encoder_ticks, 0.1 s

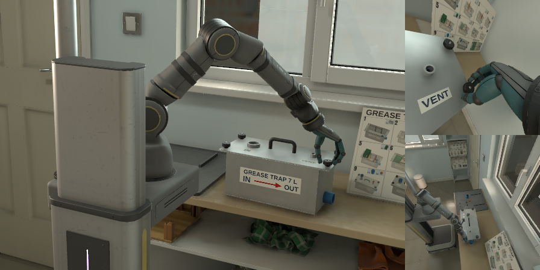R joints 62 35 21 96 -61 25 68, 416 -400 172, -1 0 -100, 41 -91 -1, 28, tips 12 19 104, 18 60 106, 3 59 105. Torso joints 575. Base. Camera -1167 -706 692, 88 39 -28, 42 -91 3
2753,2451,2281,3144,1359,2338,2816,28,12,19,104,18,60,106,3,59,105,575,0,0,2048

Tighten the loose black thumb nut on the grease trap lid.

3034,2546,2560,3134,1457,2284,2298,29,13,18,104,18,60,105,3,60,105,574,0,0,2048
